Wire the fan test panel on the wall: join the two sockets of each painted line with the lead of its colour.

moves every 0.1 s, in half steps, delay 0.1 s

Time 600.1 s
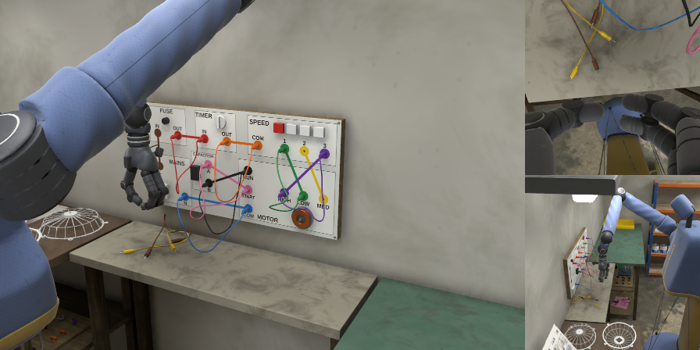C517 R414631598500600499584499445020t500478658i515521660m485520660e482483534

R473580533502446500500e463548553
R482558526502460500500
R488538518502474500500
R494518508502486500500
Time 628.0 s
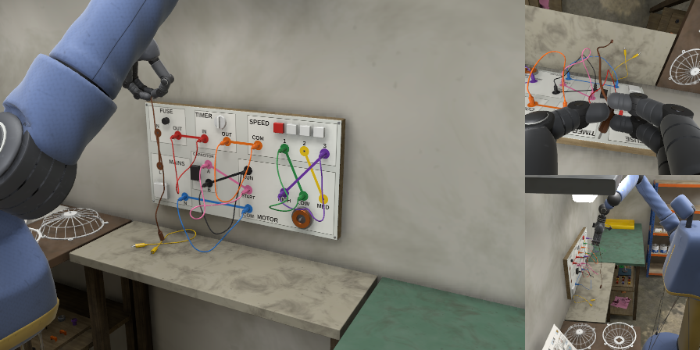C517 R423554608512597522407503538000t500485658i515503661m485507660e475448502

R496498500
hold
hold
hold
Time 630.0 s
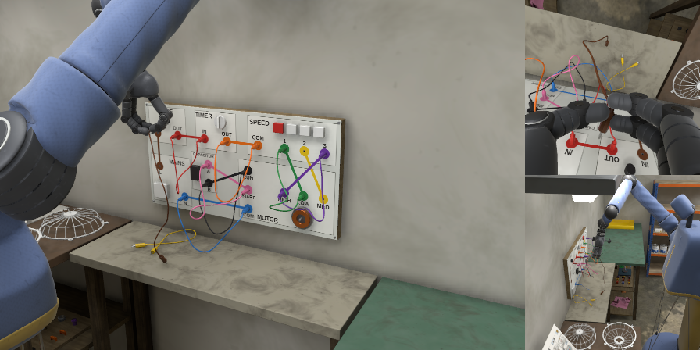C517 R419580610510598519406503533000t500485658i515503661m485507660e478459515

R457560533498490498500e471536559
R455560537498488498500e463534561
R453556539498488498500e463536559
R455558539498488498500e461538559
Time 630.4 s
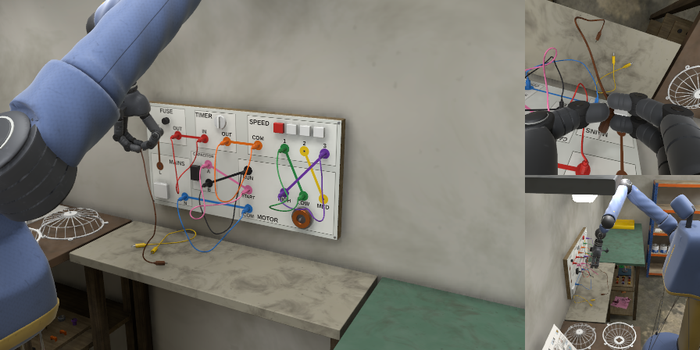C517 R410594618509598519403504526000t500485658i515503661m485507660e471467529

R461558541498488498500
R467556547500490498500
R485552554500492498500
R507544560
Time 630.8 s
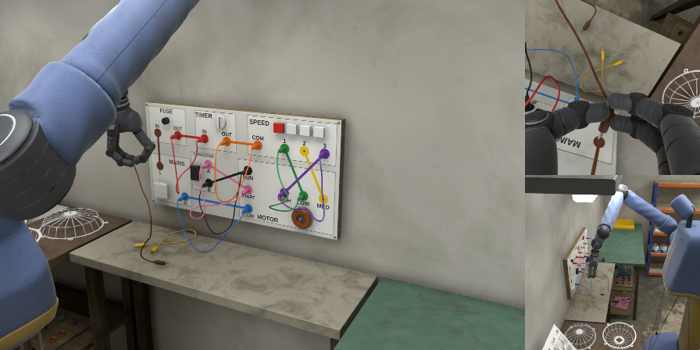C517 R402607628509598518402506518000t500485658i515503661m485507660e462475541

R519536560e485538532
R523528552
R517516536
R508504514
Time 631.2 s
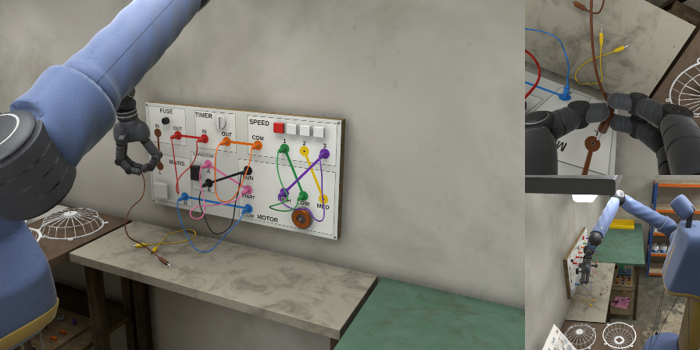C517 R405616641509598518402506517000t500485658i515503661m485507660e458483549

hold
R496496498500498498500
hold
hold
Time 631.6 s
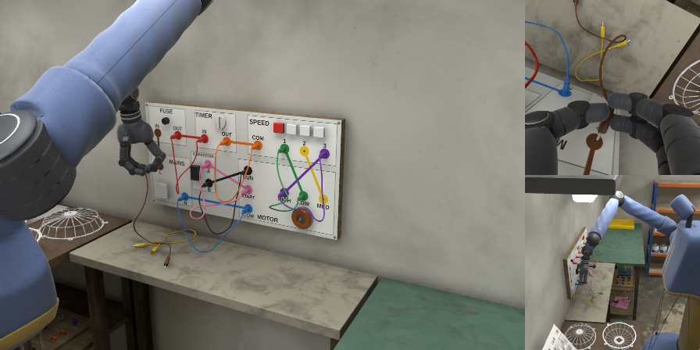C517 R406617643510598518402507516000t500485658i515503661m485507660e458485549

hold
hold
hold
hold
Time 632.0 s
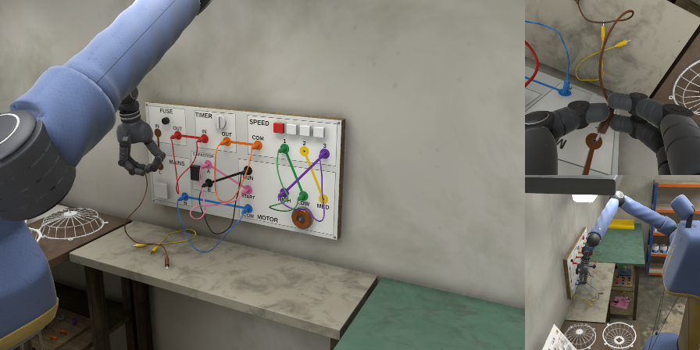C517 R406617643510598518402507516000t500485658i515503661m485507660e457484549

hold
hold
hold
hold
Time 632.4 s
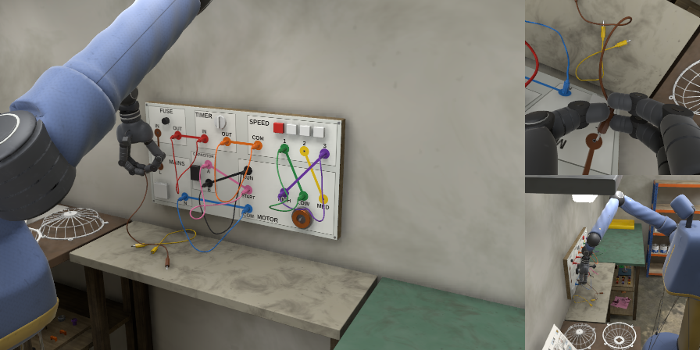C517 R406617643510598518402507516000t500485658i515503661m485507660e457484549

hold
hold
hold
hold
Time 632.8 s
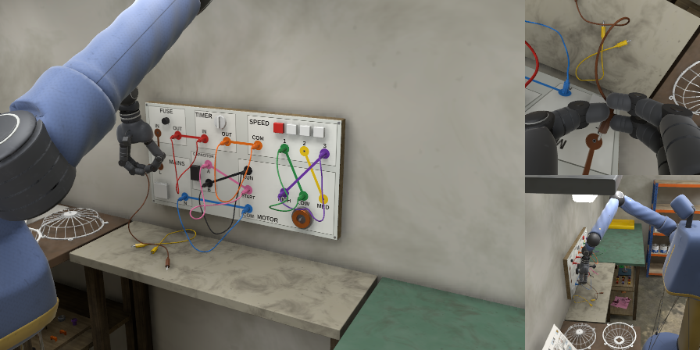C517 R406617643510598518402507516000t500485658i515502660m485507660e457484549

hold
hold
hold
hold
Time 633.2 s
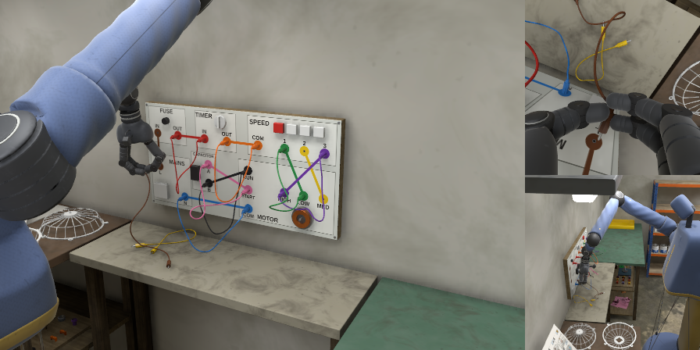C517 R406617643510598518402507516000t500485658i515502660m485507660e457484549

hold
hold
hold
hold
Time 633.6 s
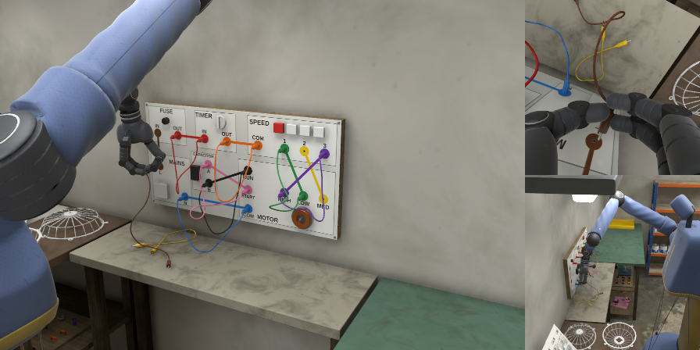C517 R406617643510598518402507516000t500485658i515501660m485507660e457484549

hold
hold
R504502508
R510508516
R512514520500498500500
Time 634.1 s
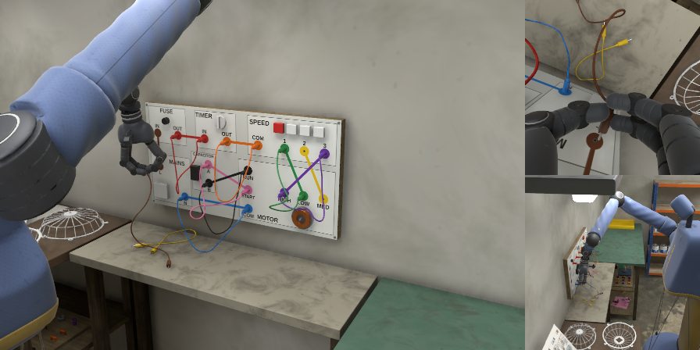C517 R407618645510598518402507516000t500485658i515501660m485507660e457485550

R512514522
R510510520
R504508512
R500504508
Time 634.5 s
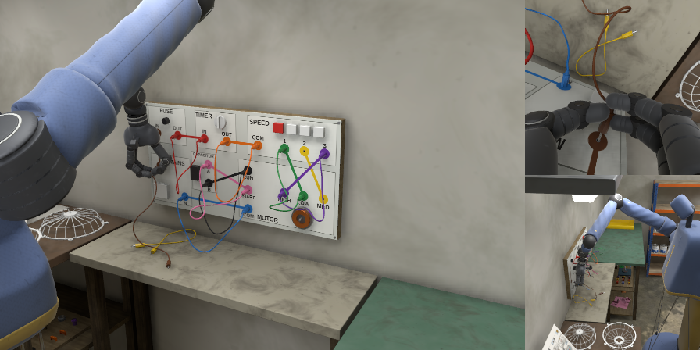C517 R410622649509598518401507515000t500485658i515501660m485507660e457489552

R500502508
R502502508
R500500506
R500498504
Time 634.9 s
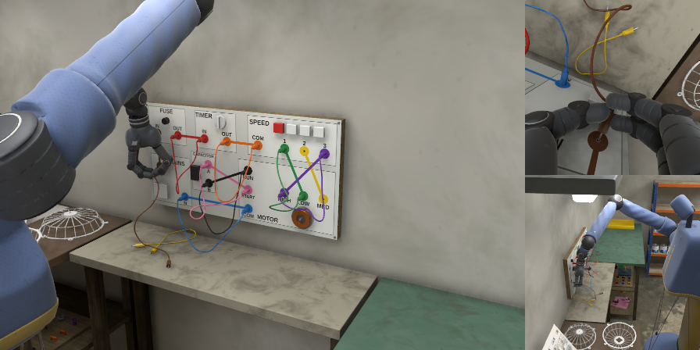C517 R411623651510598518401507515000t500485658i515501660m485507660e457490553

hold
hold
hold
hold
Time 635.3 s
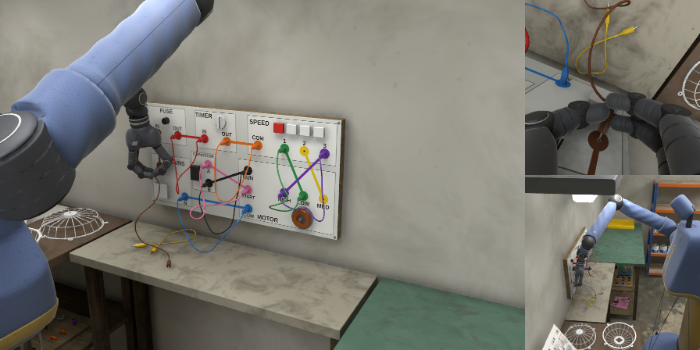C517 R411623651510598519401507515000t500485658i515501660m485507660e457490553

hold
hold
hold
hold
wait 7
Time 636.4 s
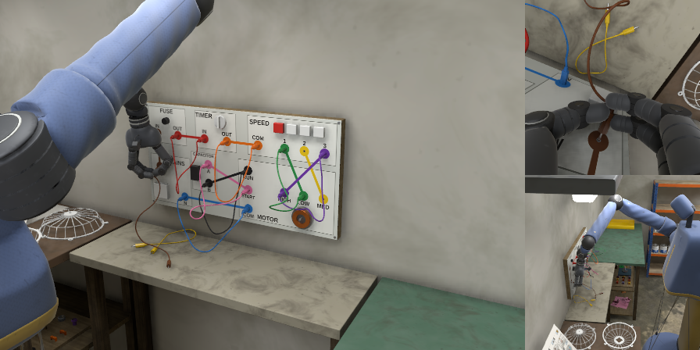C517 R411623651510598519401507515000t500485658i515501660m485507660e457490553

hold
hold
hold
hold
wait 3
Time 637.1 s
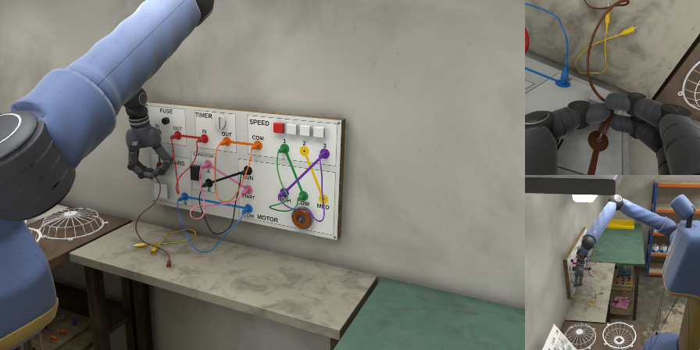C517 R411623651510598519401507515000t500485658i515501660m485507660e457490553

hold
hold
hold
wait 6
R498484500e494492498
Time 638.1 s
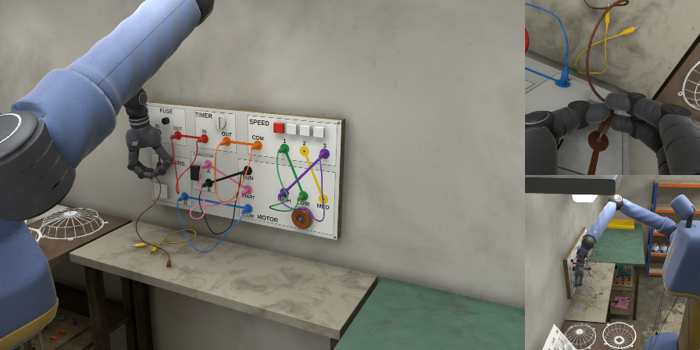C517 R411623651510598519401507515000t500485658i515500660m485507660e457490553

R496472496
R496466500
R498470504
R502478510
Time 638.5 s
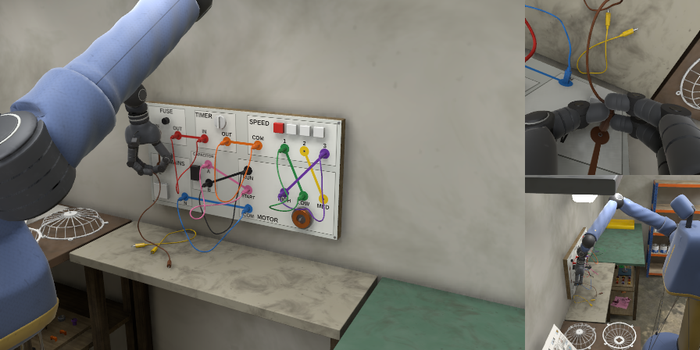C517 R411619650510598518401507515000t500484659i515500658m485507661e457488552

R506484516t500526481i500484489m500476484
R508488520
R506488520
hold
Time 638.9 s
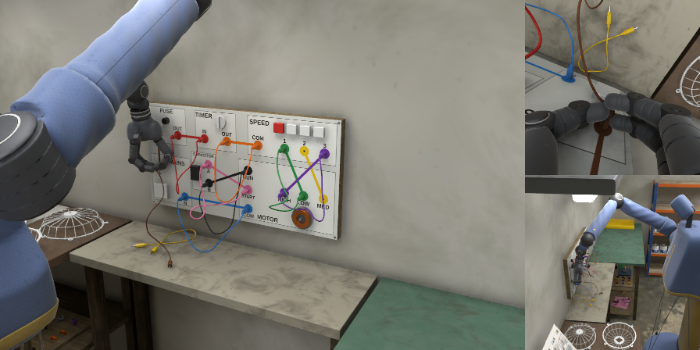C517 R412618652509598517401507515000t500485660i515500658m485507662e456488552

R502490512
hold
hold
hold
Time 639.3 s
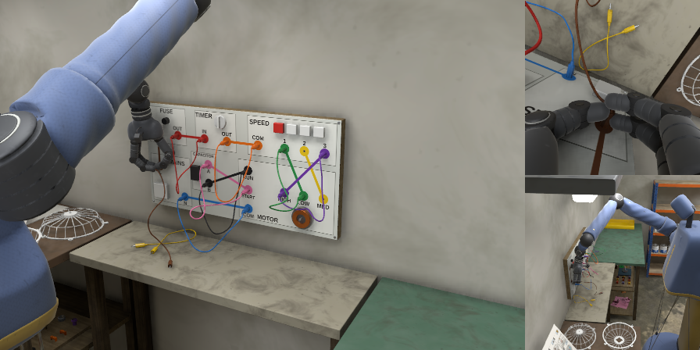C517 R412618653509598517401507515000t500485660i515500659m485507662e456488552

hold
R500494504t500524482i500487490m500478485
R498496500t500512490i500500496m500492491
R496496500t500499497i500515500m500507496
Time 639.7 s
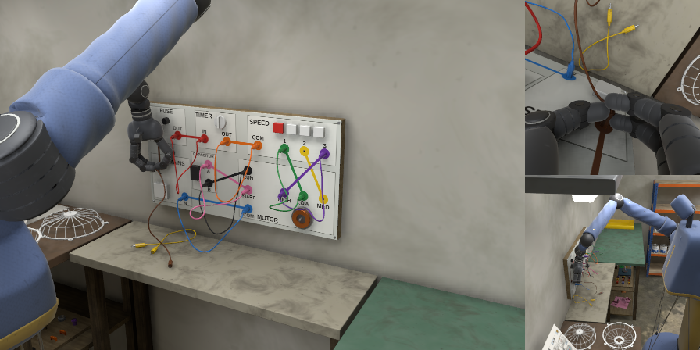C517 R412618653509598518401507515000t500485660i515500658m485508662e456488552

Rt500493499i500519502m500513498
Rt500492499i500519503m500513499
R496494496i500516503m500509500
R490486486t500498500i500505501m500503500
